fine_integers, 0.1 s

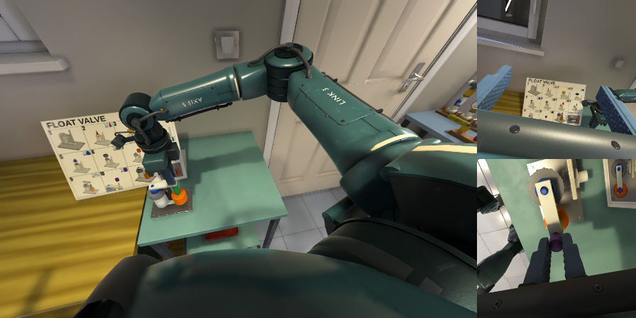R 460 -24 153, 0 0 -100, 95 -32 0, 16. L 285 355 565, 92 -39 -7, -39 -92 -1, 110. Base. Head -30 45. Camera 99 -41 535, 61 -35 -71, -50 -86 0
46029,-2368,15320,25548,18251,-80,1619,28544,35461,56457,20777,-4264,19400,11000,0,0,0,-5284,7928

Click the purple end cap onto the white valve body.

46029,-2364,14811,25535,18243,-105,6,28549,35453,56477,20778,-4264,19400,11000,-20,-10,-1,-5261,7911
